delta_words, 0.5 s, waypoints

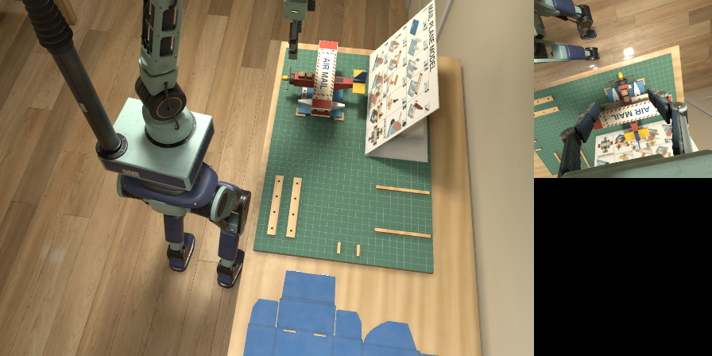R 72 1058 1072, 1 100 1, 15 -1 99, 97. Base. Camera 2176, -1 87 50, 100 1 0

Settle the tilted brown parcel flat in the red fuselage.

R left 2 up 6 away 1 tipaway 0 open 13 B500500500
